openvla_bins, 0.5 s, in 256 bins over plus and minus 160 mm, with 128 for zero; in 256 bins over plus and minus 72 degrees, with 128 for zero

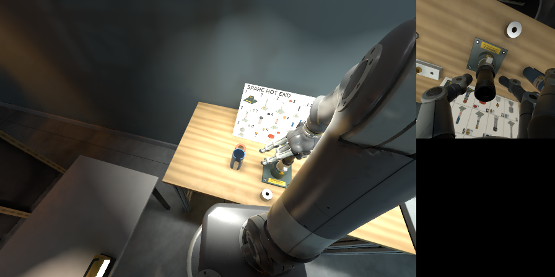R 351 77 715, 1 56 83, -100 3 -1, 57, tips 0 -41 176, 30 122 159, 0 39 178, -30 115 165. Base. Head 4 55. Camera 1606, 0 -58 -82

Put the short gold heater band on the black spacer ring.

160 104 68 127 139 145 97 128 128 128 128 128 128 128 128 128 128 127 129 128 128 128 128 128
